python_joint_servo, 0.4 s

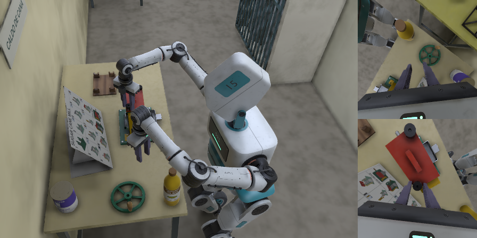R joints 140 56 -132 85 -65 94 160, 465 -408 1021, 0 0 -100, -64 77 0, 38. L joints 111 -3 -78 57 -78 110 -172, 479 -36 1077, 0 0 -100, 83 55 0, 39. Torso joints 293. Base. Camera 646 814 2251, -24 -63 -73, -95 32 4
right.servo_j([2.444, 0.985, -2.312, 1.484, -1.135, 1.646, 2.787])
right.gripper.move(0.038)
left.servo_j([1.932, -0.045, -1.367, 0.994, -1.354, 1.914, -3.011])
left.gripper.move(0.039)
torso.move(0.293)
base.move(0.000, 0.000, 0.000)

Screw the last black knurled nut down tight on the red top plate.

right.servo_j([2.360, 1.018, -2.179, 1.480, -1.195, 1.701, 1.971])
left.servo_j([1.934, -0.047, -1.366, 0.991, -1.354, 1.915, -3.012])
